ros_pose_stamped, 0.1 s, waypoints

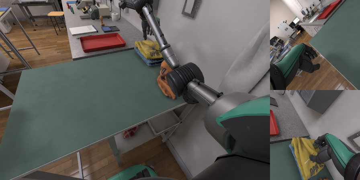R 685 -386 1050, 12 -17 -98, 62 -76 21, 36, tips 15 21 125, 21 72 125, 4 72 125, -12 73 122, -28 75 109. L 499 330 980, 17 -6 -98, -93 32 -18, 27, tips 15 -26 125, 21 -67 125, 4 -68 125, -13 -68 121, -28 -70 109. Base. Head -25 42. Camera 127 -35 1302, 59 -31 -74, -42 -91 5
right_pose: {position: {x: 0.6848, y: -0.3856, z: 1.0502}, orientation: {x: 0.937, y: 0.334, z: 0.031, w: 0.100}}
right_gripper: {position: 0.0358}
right_thumb: {thumb_x: 0.0152, thumb_y: 0.0214, thumb_z: 0.1247}
right_index: {index_x: 0.0209, index_y: 0.0721, index_z: 0.1255}
right_middle: {middle_x: 0.0040, middle_y: 0.0723, middle_z: 0.1254}
right_ring: {ring_x: -0.0125, ring_y: 0.0731, ring_z: 0.1220}
right_little: {little_x: -0.0276, little_y: 0.0747, little_z: 0.1090}
left_pose: {position: {x: 0.4991, y: 0.3303, z: 0.9795}, orientation: {x: -0.577, y: 0.812, z: -0.073, w: 0.050}}
left_gripper: {position: 0.0266}
left_thumb: {thumb_x: 0.0152, thumb_y: -0.0258, thumb_z: 0.1246}
left_index: {index_x: 0.0212, index_y: -0.0671, index_z: 0.1253}
left_middle: {middle_x: 0.0039, middle_y: -0.0677, middle_z: 0.1250}
left_ring: {ring_x: -0.0127, ring_y: -0.0680, ring_z: 0.1215}
left_little: {little_x: -0.0276, little_y: -0.0697, little_z: 0.1092}
base: {forward: 0.0000, left: 0.0000, turn_left: 0.000}
head: {pan: -0.435, tilt: 0.734}

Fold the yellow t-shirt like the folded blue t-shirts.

right_pose: {position: {x: 0.6850, y: -0.3853, z: 1.0469}, orientation: {x: 0.937, y: 0.334, z: 0.032, w: 0.102}}
right_gripper: {position: 0.0356}
right_thumb: {thumb_x: 0.0154, thumb_y: 0.0213, thumb_z: 0.1247}
right_index: {index_x: 0.0208, index_y: 0.0720, index_z: 0.1254}
right_middle: {middle_x: 0.0040, middle_y: 0.0717, middle_z: 0.1255}
right_ring: {ring_x: -0.0125, ring_y: 0.0732, ring_z: 0.1219}
right_little: {little_x: -0.0275, little_y: 0.0748, little_z: 0.1090}
left_pose: {position: {x: 0.4987, y: 0.3304, z: 0.9775}, orientation: {x: -0.577, y: 0.812, z: -0.073, w: 0.049}}
left_gripper: {position: 0.0270}
left_thumb: {thumb_x: 0.0150, thumb_y: -0.0255, thumb_z: 0.1248}
left_index: {index_x: 0.0212, index_y: -0.0670, index_z: 0.1253}
left_middle: {middle_x: 0.0039, middle_y: -0.0676, middle_z: 0.1249}
left_ring: {ring_x: -0.0127, ring_y: -0.0674, ring_z: 0.1215}
left_little: {little_x: -0.0274, little_y: -0.0692, little_z: 0.1093}
base: {forward: -0.0001, left: -0.0001, turn_left: 0.000}
head: {pan: -0.425, tilt: 0.735}
